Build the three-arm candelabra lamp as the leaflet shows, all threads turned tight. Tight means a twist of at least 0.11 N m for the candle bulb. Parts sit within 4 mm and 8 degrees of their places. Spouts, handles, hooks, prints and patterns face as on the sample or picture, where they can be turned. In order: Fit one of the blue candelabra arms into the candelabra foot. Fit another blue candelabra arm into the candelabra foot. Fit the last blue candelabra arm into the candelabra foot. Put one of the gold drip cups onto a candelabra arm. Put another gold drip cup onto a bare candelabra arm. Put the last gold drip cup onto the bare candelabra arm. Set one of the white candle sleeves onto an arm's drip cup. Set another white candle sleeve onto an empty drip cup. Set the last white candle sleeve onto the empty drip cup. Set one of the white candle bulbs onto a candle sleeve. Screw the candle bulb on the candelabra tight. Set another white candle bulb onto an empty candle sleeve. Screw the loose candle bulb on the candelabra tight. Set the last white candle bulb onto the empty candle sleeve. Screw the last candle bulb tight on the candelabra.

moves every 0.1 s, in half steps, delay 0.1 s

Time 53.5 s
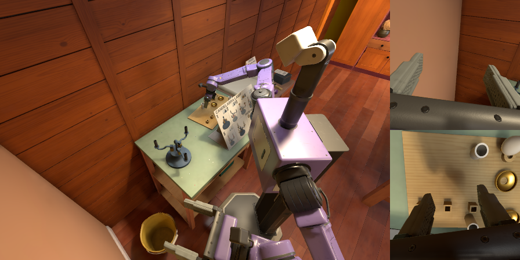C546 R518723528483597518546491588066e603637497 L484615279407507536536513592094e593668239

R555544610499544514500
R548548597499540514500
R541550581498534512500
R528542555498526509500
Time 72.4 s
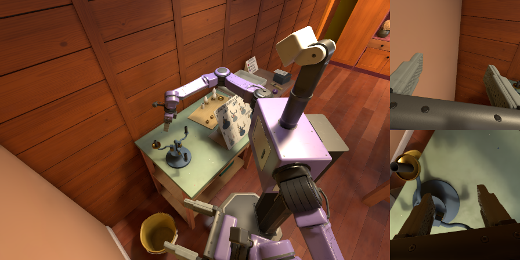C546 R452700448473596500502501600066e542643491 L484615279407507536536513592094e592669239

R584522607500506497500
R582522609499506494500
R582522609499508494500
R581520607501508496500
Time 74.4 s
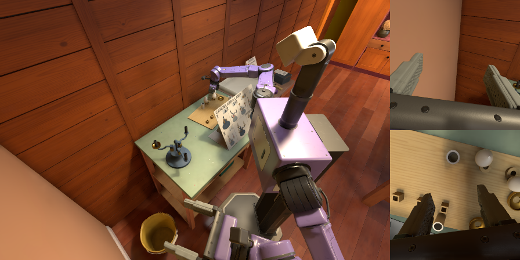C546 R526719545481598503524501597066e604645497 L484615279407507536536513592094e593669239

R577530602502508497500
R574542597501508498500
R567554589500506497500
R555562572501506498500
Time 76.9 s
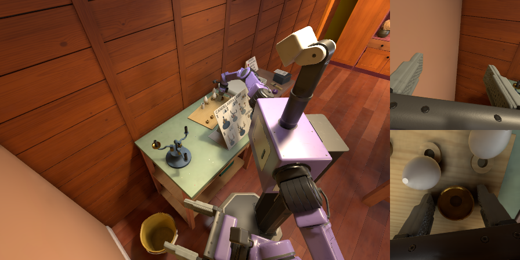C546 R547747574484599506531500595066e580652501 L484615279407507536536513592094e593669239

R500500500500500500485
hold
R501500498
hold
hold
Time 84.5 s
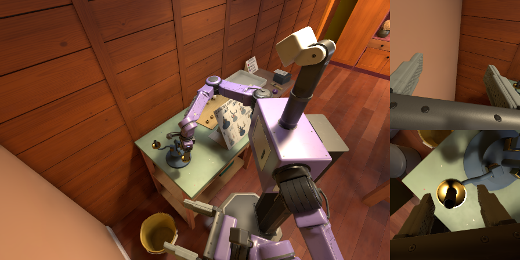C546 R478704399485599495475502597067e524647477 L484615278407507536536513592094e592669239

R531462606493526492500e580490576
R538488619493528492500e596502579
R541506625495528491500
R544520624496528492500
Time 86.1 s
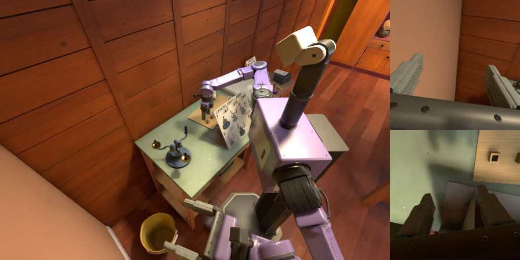C546 R515715484498599489545511589067e597641499 L484615279407507536536513592094e592669239

R571528610499528492500
R574528610499528492500
R576526606499528492500
R578526605499528492500e527488488
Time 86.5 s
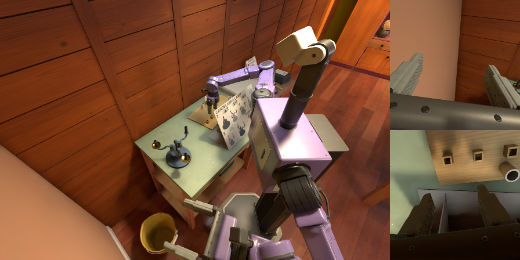C546 R528720504501599488560509579067e606639496 L484615279407507536536513592094e592669239

R580528605500528490500
R582528603500528490500
R583530601500528490500
R582534596500528490500
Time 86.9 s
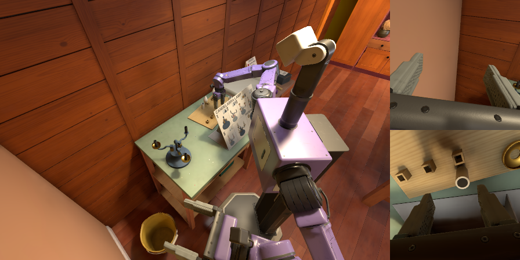C546 R545726525505599486576505565067e609638495 L484615279407507536536513592094e592669239

R580540592500528490500
R570544579502524491500
R557544563502520494500
R537536540501514496500
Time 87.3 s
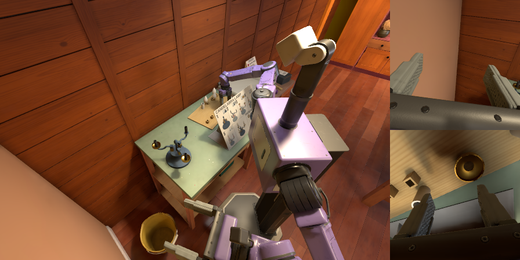C546 R556733537508599485584502554067e607640496 L484615279407507536536513592094e592669239

R523524523501508496500
R508512509501504498500
hold
hold
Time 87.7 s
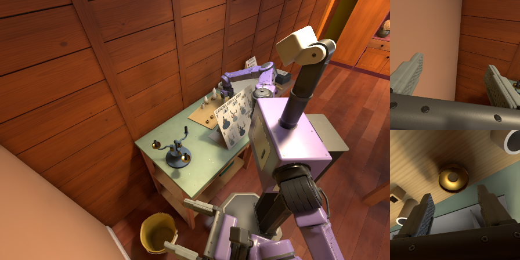C546 R559736541509598485586500551067e606642496 L484615279407507536536513592094e592669239

hold
R500510500
R500522500
R498540499
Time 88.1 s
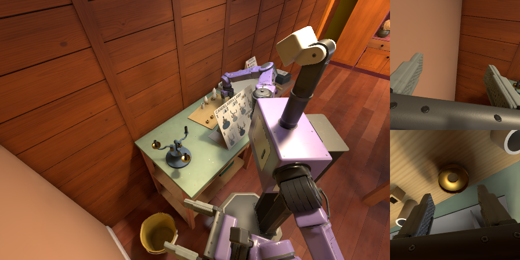C546 R559738540508599485586500551067e605642497 L484615279407507536536513592094e592669239

R498550499501500498500
R498546499
R500534500
R500518500
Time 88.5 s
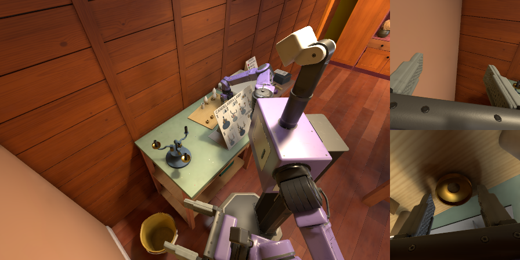C546 R559746540509598485586500551067e602645498 L484615279407507536536513592094e592669239

hold
hold
hold
hold
R500500500500500500484
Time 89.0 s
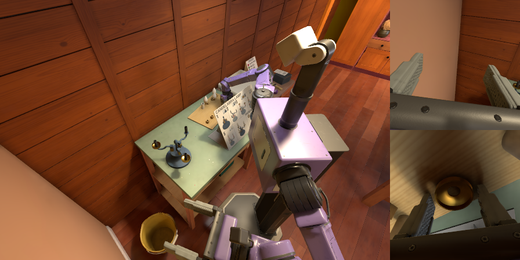C546 R559747540509599486586500551067e602645498 L484615279407507536536513592094e592669239

hold
hold
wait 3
R498492499500502500496
R497482498e506488499
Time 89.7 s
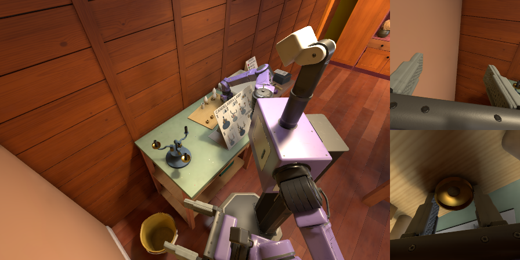C546 R559747540509599486586500551054e602645498 L484615279407507536536513592094e592669239

R492460488500508500500
R482442478500514500500
R465428460500522500500
R452422441500528500500
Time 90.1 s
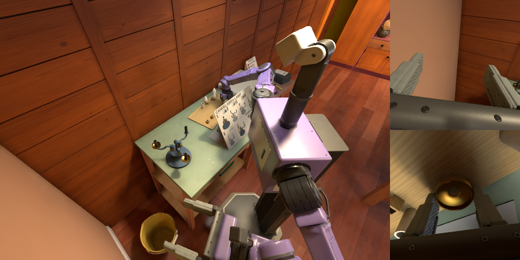C546 R557739538508599485589499546053e606642496 L484615279407507535536513592094e592669239

R436428423500532500500
R426438413497534500500
R418448407497534500500
R418454404497534500500e496498502
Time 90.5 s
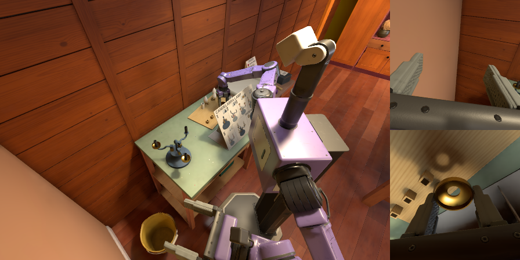C546 R545727524505599484596500527053e609640495 L484615278407507535536513592094e592669239

R416458403500534500500e488500506
R416460403500534500500e477504510
R415460402499534502500e473510512
R416460403497534500500e463510514
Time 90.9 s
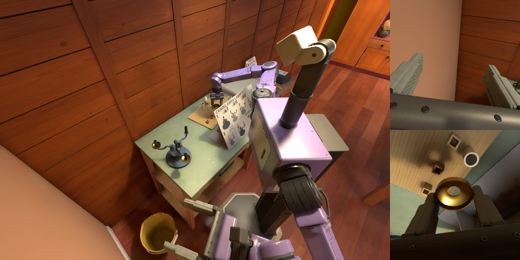C546 R530719507501599484600500506053e606640496 L484615279407507535536513592094e592669239

R416460403497534500500
R416462403499534502500
R416462403499534502500
R416460403500534500500
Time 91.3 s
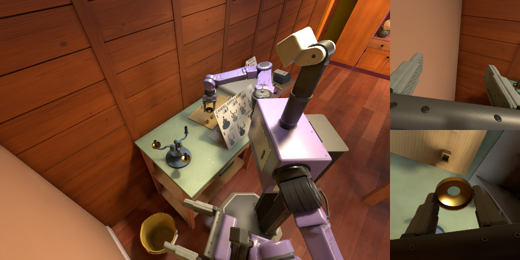C546 R514712489497599483599500484053e597643499 L484615279407507535536513592094e592669239

R416460403500534500500
R416462403500534500500
R416462403499534502500
R416464403499536502500
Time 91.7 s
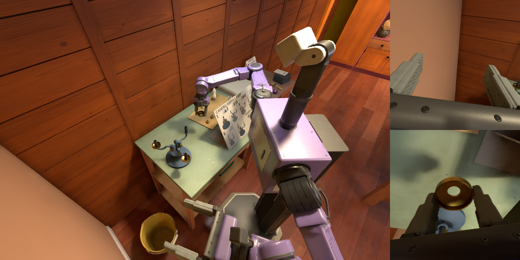C546 R499705471494599485593500464053e581644502 L484615279407507535536513592094e592669239

R418468404499536502500
R419474405499534502500
R428486417499530502500
R441498430499526502500
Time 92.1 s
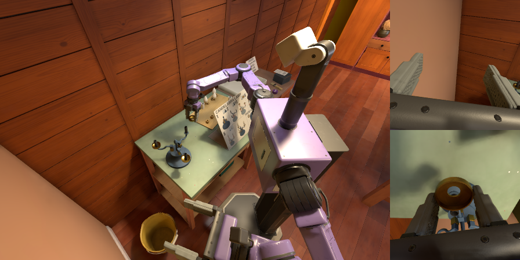C546 R483699452490599486582500443053e562644500 L484615279407507535536513592094e592669239

R459506452499518502500
R476510473500512500500
hold
R497504498
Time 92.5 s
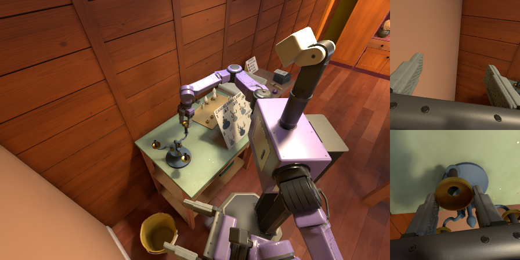C546 R477700446489599487577500436053e554644497 L484615278407507535536513592094e592669239

R500500500
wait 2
R500504500499500502500
R500508503
R500518503
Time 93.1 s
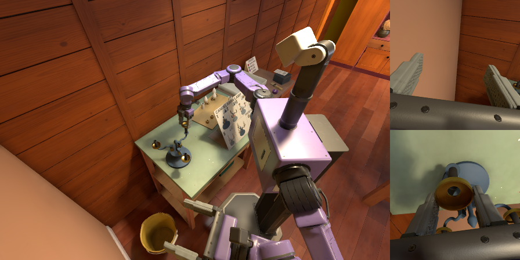C546 R477701445488598487576500435053e554644497 L484615278407507536536513592094e592669239

R502526501
R500540500
R500552500
R500558500
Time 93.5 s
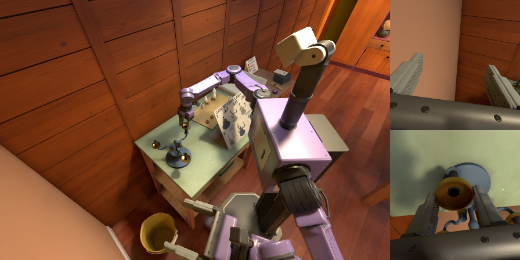C546 R477706446488598486576500435053e554645497 L484615279407507536536513592094e592669239

R500558500
R500544500
R501530498
hold
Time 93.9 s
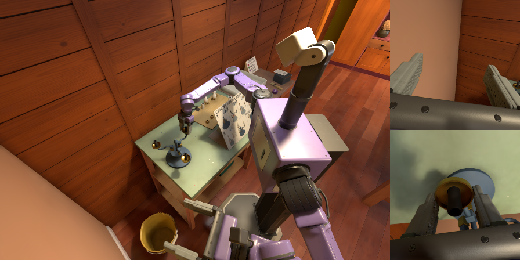C546 R477716446488598486576500435053e553647497 L484615279407507536536513592094e592669239

R500504500
hold
R500500500
hold
R500500500498500499513
hold
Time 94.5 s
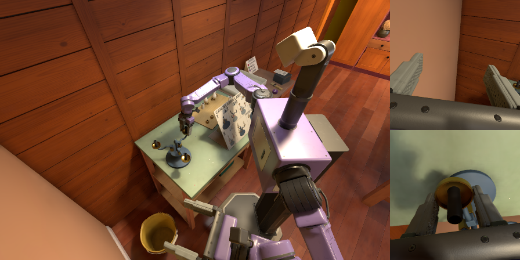C546 R477717446488598486576500435061e553647497 L484615279407507536536513592094e592669239

hold
hold
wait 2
R500494500
R503486502
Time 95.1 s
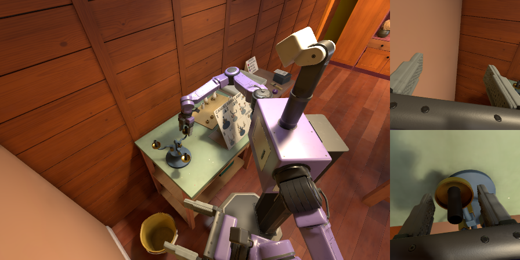C546 R477717446489598486576499435066e553647497 L484615279407507536536513592094e592669239

R512474514501500498500
R523466529504502495500
R542466554506504492500
R558474574509504489500
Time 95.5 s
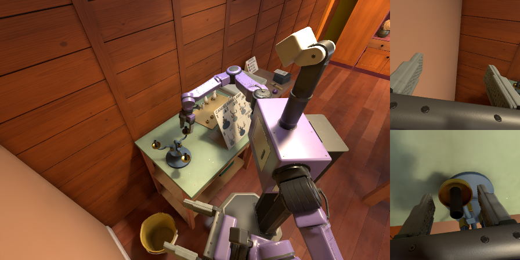C546 R480712450491599488576499435066e558645498 L484615278407507536536513592094e592669239

R573488594510506487500
R582502603511506486500
R585512608512506484500
R587516610511506483500
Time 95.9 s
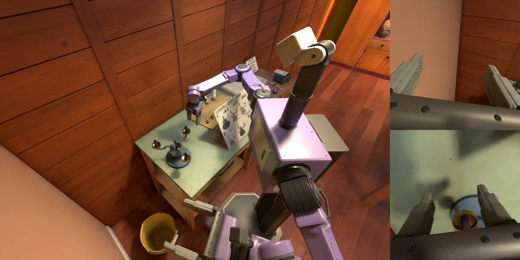C546 R494711468498600494573497432066e573645501 L484615279407507536536513592094e592669239

R587518612512506484500e579494504
R587518612512506484500e574490500
R588518611514506483500e571488495
R588518611512506484500e565486493 Le500500500
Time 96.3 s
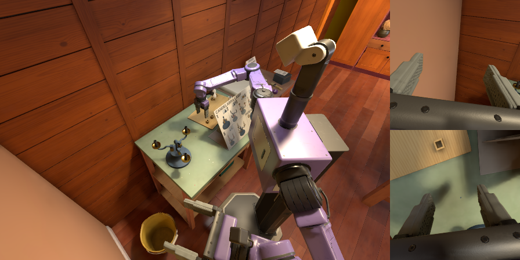C546 R510714488508600501570495429066e587644501 L484615279407507536536513592094e593669239

R587518612514506486500
R587518612514506486500
R585516611515506484500
R587516610514506486500
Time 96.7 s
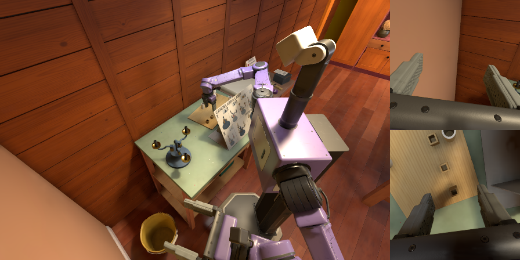C546 R525717508517598509567495426066e597641499 L484615279407507536536513592094e593669239

R587516610514506486500
R585516611514506486500
R585516611514506486500e515486494
R585516611514506486500
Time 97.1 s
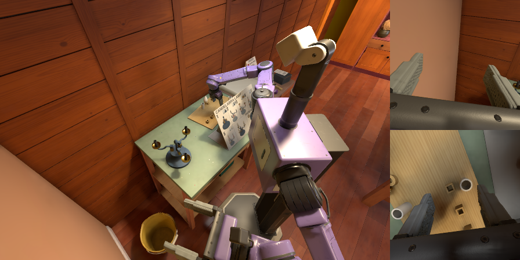C546 R541720528526595516564496423066e603639498 L484615279407507536536513592094e593669239

R584516610516506487500
R585518608516506487500
R584522607516506487500
R582526606516506487500
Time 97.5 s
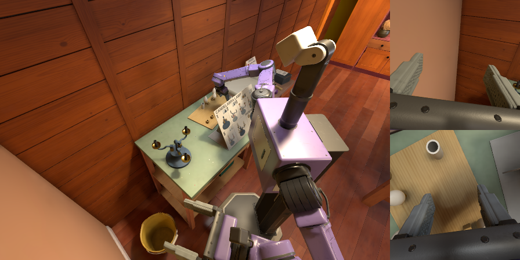C546 R557723548534591523560497420066e604639497 L484615279407507536536513592094e592669239

R571532594514504488500
R560536578513504490500
R541534555511502493500
R524526534
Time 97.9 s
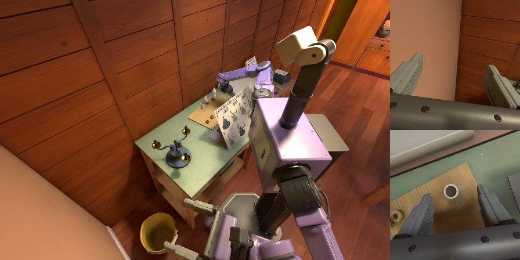C546 R568729563541587528558499418066e601641498 L484615279407507536536513592094e592669239

R510516516504500498500
R503506505
hold
hold
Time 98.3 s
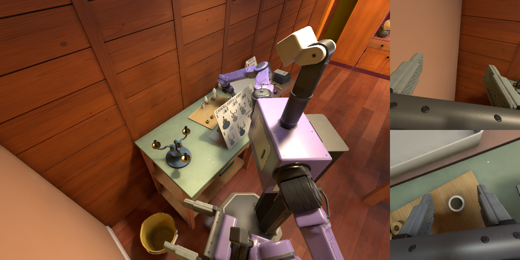C546 R570731565542586530558500418066e599642499 L484615279407507536536513592094e592669239

R500506500500500500473
R500512500
R497522500e485502503
R497530500e479504507
R497540500
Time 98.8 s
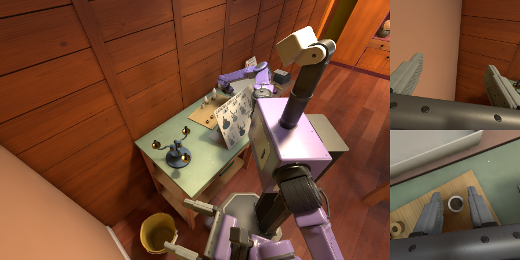C546 R570734565542586530558500418039e597643499 L484615279407507536536513592094e592669239

R499544502500502500500
R497536500
R500524500
R500512500
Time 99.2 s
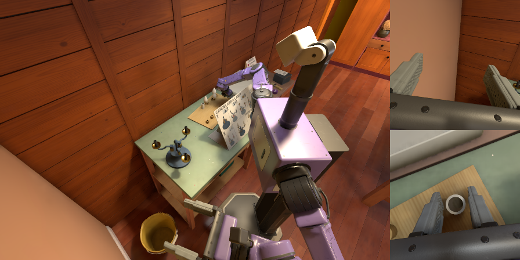C546 R569741566542586529557500418039e593645500 L484615279407507536536513592094e592669239

hold
hold
hold
hold
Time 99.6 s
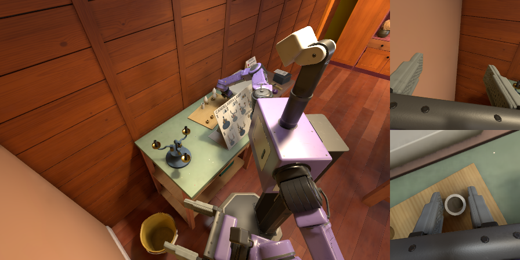C546 R569742565542586529557500418039e592645500 L484615279407507536536513592094e592669239

R500500500500500500485
hold
hold
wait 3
R497492498500498500497
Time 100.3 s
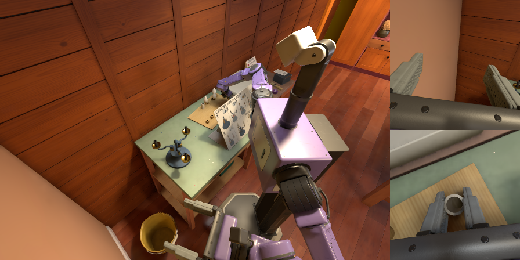C546 R569742566542586529557500418026e592645500 L484615279407507536536513592094e592669239

R495484493500496500500
R484470482500490500500
R469458468500484500500
R447450448500476500500
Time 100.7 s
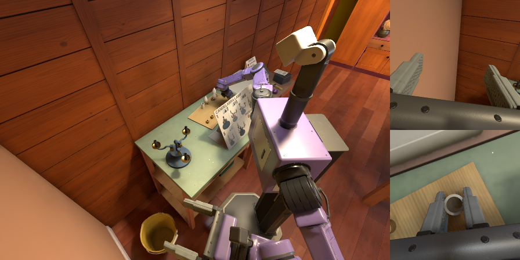C546 R566738563540586531561500421026e597643499 L484615279407507535536513592094e592669239

R431448430500468500500
R418454417500464500500
R410460411500462500500
R408466407500460500500
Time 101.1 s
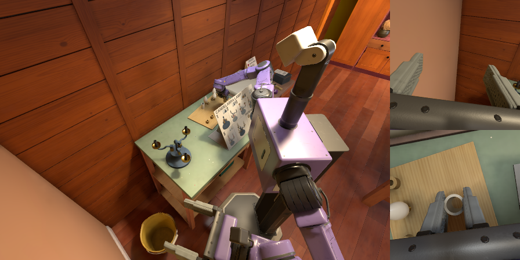C546 R553729549533586540577501436026e601640498 L484615279407507535536513592094e592669239

R407470405500460500500e488488503
R407472405498460499500
R405472404498460499500
R405470404498460499500
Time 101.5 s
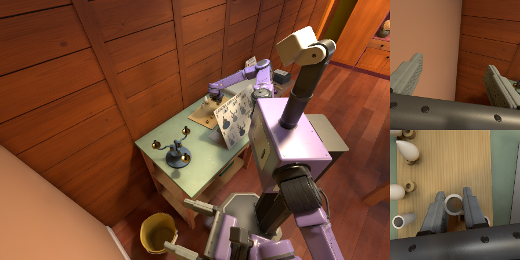C546 R536723532522586546590500457026e598638499 L484615279407507535536513592094e592669239

R405470404500462500500
R405472404500462500500
R405472404500462500500
R405470404500460500500
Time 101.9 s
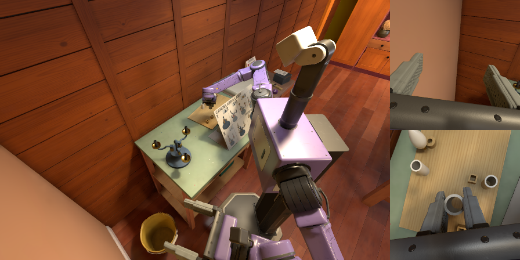C546 R518718514510586551598500481026e590641501 L484615279407507535536513592094e592669239

R406470403498460499500
R406470403497460500500
R406470403499460502500
R405470404499460502500
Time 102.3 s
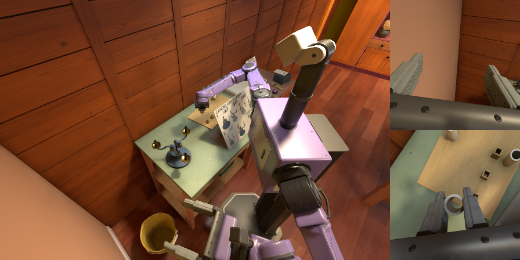C546 R501712496497586551600500506026e577644502 L484615279407507535536513592094e592669239

R406470403500460500500
R405470401500460500500
R405470401500462500500
R405470401500462500500e409516474
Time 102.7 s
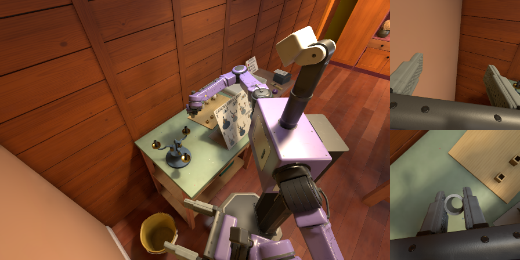C546 R484707479485586549595499530026e560647499 L484615279407507535536513592094e592669239

R406470400500460500500e411516468
R407472401500460500500e413512462
R406470400499460502500e415508456
R406470400499460502500
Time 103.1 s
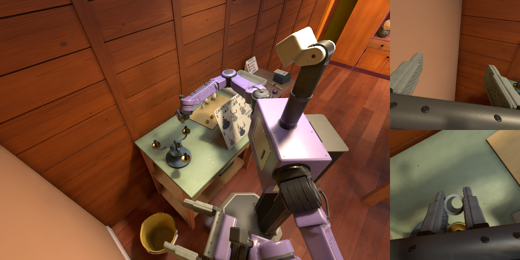C546 R466702461474586544585499553026e544649492 L484615279407507535536513592094e592669239

R407470398499460502500
R406470400499460502500
R406472400500460500500
R406476400500460500500
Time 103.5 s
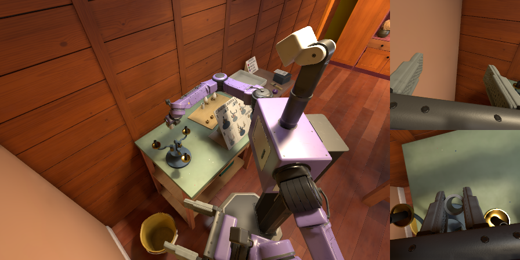C546 R449696442464586536569499572026e529649481 L484615279407507535536513592094e592669239

R410480401499460502500
R418492410499462502500
R428502423499468502500
R447510445499476502500
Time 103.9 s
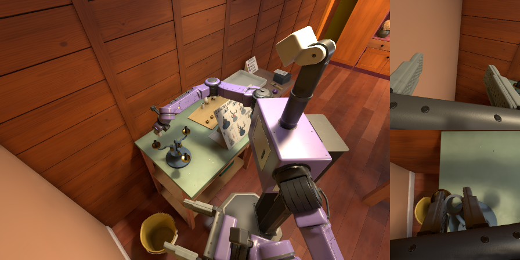C546 R434694425457587526551499586026e518649469 L484615278407507535536513592094e592669239

R466512465499484502500e486516473
R484510485e496514489
Re500508497
hold
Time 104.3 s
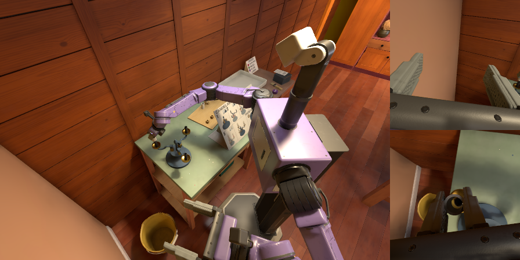C546 R430696420455586523544499590026e516651465 L484615278407507535536513592094e592669239

hold
hold
R500502503
R502508504
R501516506
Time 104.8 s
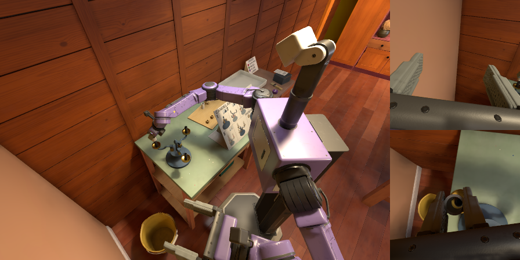C546 R430696421455586523545499590026e516651465 L484615278407507536536513592094e592669239

R502526504
R500540503
R502550501
R500556500
